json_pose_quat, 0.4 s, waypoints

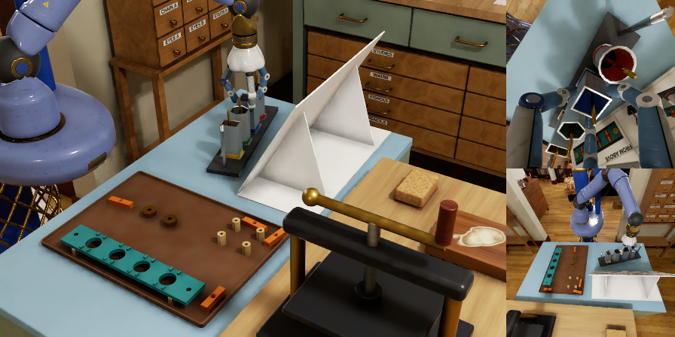R 438 363 900, 0 1 -100, 96 27 0, 52, tips 0 -32 145, 31 17 146, -29 17 146. Base. Camera 1264 -802 1660, -48 68 -56, 83 56 -3
{"arm": {"position": [0.438, 0.363, 0.900], "rotation": [0.006, -0.605, -0.796, -0.004], "gripper": 0.052, "thumb": [0.000, -0.032, 0.145], "index": [0.031, 0.017, 0.146], "middle": [-0.029, 0.017, 0.146]}, "base": [0.000, 0.000, 0.000]}

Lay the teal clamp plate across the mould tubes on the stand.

{"arm": {"position": [0.438, 0.362, 0.902], "gripper": 0.061, "thumb": [0.000, -0.038, 0.146], "index": [0.034, 0.019, 0.146], "middle": [-0.034, 0.020, 0.146]}}
